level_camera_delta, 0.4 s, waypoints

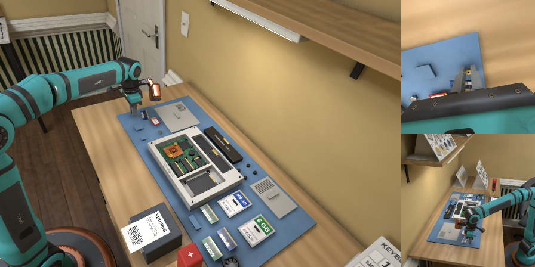R -251 720 909, 0 100 0, -54 0 84, 13. Base. Camera 743, 6 67 74, 100 -8 0

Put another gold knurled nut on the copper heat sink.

R500493500500499500495
